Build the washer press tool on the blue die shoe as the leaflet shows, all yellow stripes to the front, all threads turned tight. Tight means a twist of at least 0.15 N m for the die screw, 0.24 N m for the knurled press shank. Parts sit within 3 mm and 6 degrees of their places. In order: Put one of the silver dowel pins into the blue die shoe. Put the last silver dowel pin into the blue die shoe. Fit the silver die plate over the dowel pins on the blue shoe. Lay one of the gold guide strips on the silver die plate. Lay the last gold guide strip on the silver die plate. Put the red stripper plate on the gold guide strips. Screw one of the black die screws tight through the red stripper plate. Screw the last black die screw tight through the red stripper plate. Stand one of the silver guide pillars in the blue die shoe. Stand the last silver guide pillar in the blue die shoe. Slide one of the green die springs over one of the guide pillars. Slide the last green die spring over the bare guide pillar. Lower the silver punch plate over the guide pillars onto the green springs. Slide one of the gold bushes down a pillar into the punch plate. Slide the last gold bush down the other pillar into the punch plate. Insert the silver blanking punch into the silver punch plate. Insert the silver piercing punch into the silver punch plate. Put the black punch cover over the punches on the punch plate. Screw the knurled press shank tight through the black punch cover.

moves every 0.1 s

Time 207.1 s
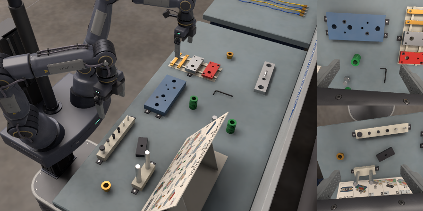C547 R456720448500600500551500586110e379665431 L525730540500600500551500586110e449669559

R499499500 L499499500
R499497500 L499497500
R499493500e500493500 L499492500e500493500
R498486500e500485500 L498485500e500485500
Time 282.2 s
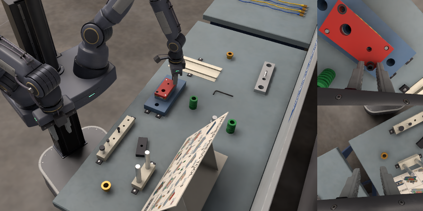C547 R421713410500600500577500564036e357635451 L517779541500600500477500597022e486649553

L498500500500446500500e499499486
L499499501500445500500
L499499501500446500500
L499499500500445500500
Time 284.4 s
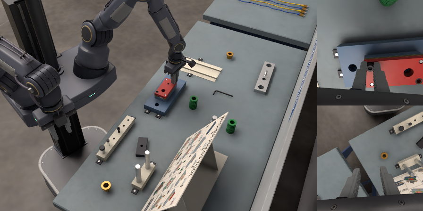C547 R421713410500600500577500564036e357636451 L517779541500600501430500429012e484650532

L499499500499556500500
L499499500500555500500
L499499500500554500500
L499499500499554500500
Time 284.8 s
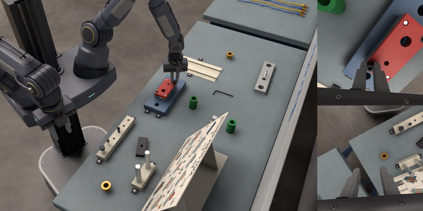C547 R421713410500600500577500564036e357636451 L517779541500600500400500505012e485649541

L499499500499555500500
L499499500500554500500
L499499500500555500500
L499499500500555500500
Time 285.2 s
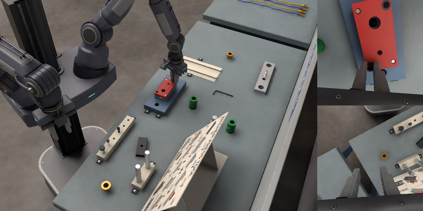C547 R421713410500600500577500564036e357636451 L517779541500600500437500578012e486649549

L499499500500555500500
L499499500500554500500
L499499500500554500500e502503519
L499499500500555500500
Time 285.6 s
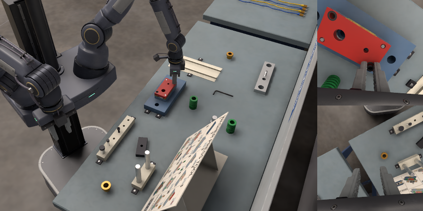C547 R421713410500600500577500564036e357636451 L517779541500600500504500600012e486650556

L499499500500555500500
L499499500500555500500
L499499500500555500500
L499499500500555500500
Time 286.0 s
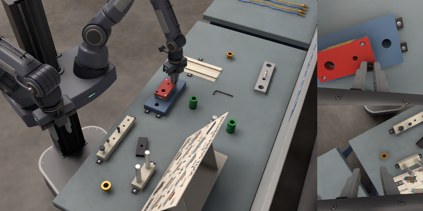C547 R421713410500600500577500564036e357636451 L517779541500600500584500555012e487652563

L499499500500555500500
L499499500500555500500
L499499500500554500500
L499499500500555500500
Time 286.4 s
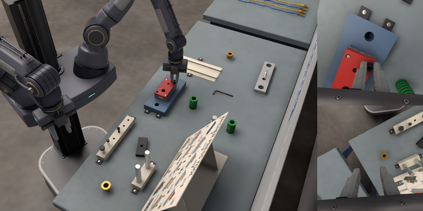C547 R421713410500600500577500564036e357636451 L517780541500600500597500475012e487653568

L499499500500555500500
L499499500500555500500
L499499500500555500511
L499499500500555500500e502507515
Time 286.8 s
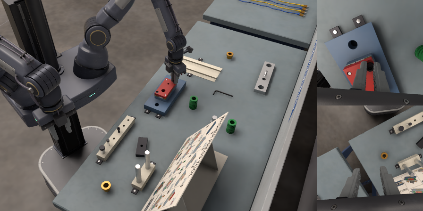C547 R421713410500600500577500564036e357636451 L517780541500600500555500416012e488656573

L499499500500551500500
L499499500500531500500
L498499500500512500500
hold
